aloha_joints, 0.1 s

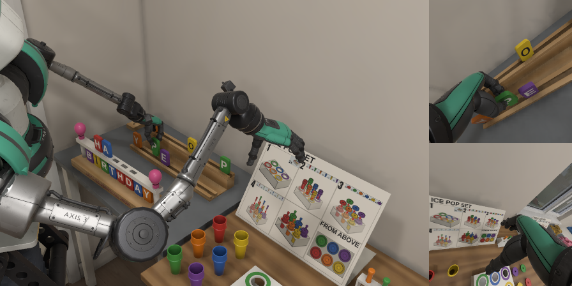R joints 60 15 -43 84 24 -83 44, 622 -51 402, 13 11 -99, 99 -4 12, 96, tips 15 -12 123, 21 106 124, 4 106 125, -13 107 122, -28 104 102. L joints 4 78 -40 84 37 -29 67, 396 565 93, -1 0 -100, -86 -52 1, 7, tips 15 -35 124, 24 -57 125, 7 -57 125, -10 -40 60, -21 -39 54. Torso joints 438. Base. Camera 253 -845 993, 22 81 -54, 97 -25 2
[0.068, 1.369, -0.695, 1.468, 0.642, -0.501, 1.170, 0.08, 0.015, -0.035, 0.124, 0.024, -0.057, 0.125, 0.007, -0.057, 0.125, -0.010, -0.040, 0.060, -0.021, -0.039, 0.054, 1.047, 0.265, -0.753, 1.458, 0.426, -1.450, 0.776, 1.00, 0.015, -0.012, 0.123, 0.021, 0.106, 0.124, 0.004, 0.106, 0.125, -0.013, 0.107, 0.122, -0.028, 0.104, 0.102, 0.438, 0.000, 0.000, 0.000]

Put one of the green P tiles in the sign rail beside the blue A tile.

[0.048, 1.539, -0.675, 1.608, 0.744, -0.532, 1.209, 0.00, 0.017, -0.049, 0.119, 0.022, -0.050, 0.122, 0.006, -0.051, 0.122, -0.010, -0.041, 0.057, -0.021, -0.040, 0.052, 1.046, 0.266, -0.753, 1.459, 0.426, -1.450, 0.776, 1.00, 0.015, -0.012, 0.123, 0.021, 0.106, 0.124, 0.004, 0.106, 0.125, -0.013, 0.107, 0.122, -0.028, 0.104, 0.102, 0.438, 0.000, 0.000, 0.000]
